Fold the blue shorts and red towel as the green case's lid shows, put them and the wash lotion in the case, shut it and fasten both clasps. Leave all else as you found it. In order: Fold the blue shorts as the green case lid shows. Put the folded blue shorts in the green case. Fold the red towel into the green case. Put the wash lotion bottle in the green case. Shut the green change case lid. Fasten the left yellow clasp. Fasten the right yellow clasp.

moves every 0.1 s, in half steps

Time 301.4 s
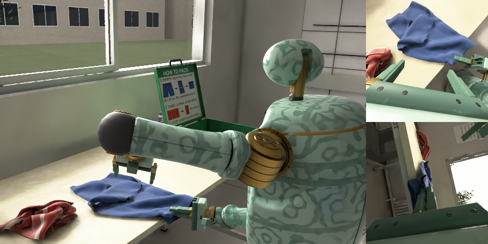C516 R491670541402500519500400500003e617655528 L460630521488585552598518493109e467560423

L449462443513498510500e523476430
L449458435515498510500e528484419
L452454432519498510500e535490410
L460454431525498511500e542500404
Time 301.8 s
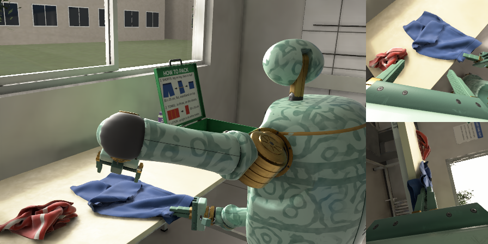C516 R491670541402500519500400500003e617655529 L449621508482577561597526497109e473556406

L468454434531498512500e548514401
L479454439535500512500e552536402
L489468442536500517500e556560406
L499508441528502520500e554584420
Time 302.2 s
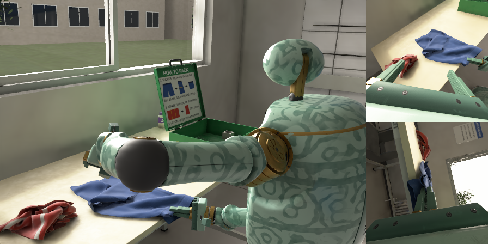C516 R491670541402500519500400500003e617655529 L444612494474557578593535505109e484564385

L515564443513506522500e550610434
L536610456499510524500e552622454
L559630479493514525500e548630474
L583622514493522527500e545638495
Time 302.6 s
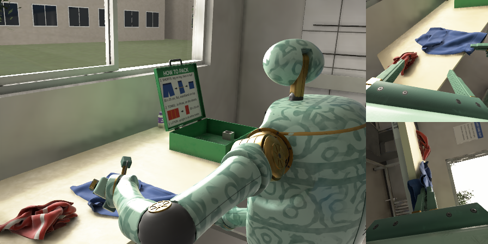C516 R491670541402500519500400500003e617655529 L451632485471549582586551500109e495589375

L605606545495526528500e547642514
L617586569496528530500e542634533
L611570578494526532500e536620549
L592558574488518533500e527602558
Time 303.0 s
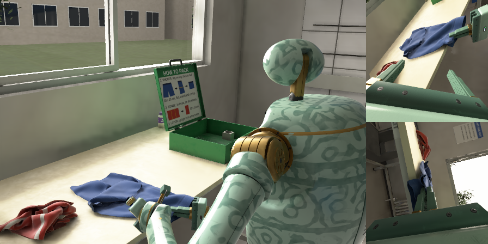C516 R491670541402500520500400500003e617655528 L474651498476547585571569482109e504618381

L563548562482506532500e519584561
L538530551482498534500e513568562
L522512547484492534500e509556562
L515494542490488533500e507548559
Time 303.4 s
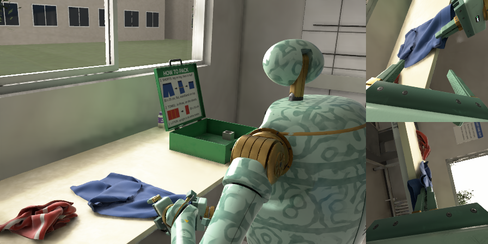C516 R491670541402500520500400500003e617655528 L484658510465550579551581472109e508634394

L509478539496486532500e507540555
L508468533501486528500e506532551
L507464529503488525500e505526545
L507466523504490521500e503520539
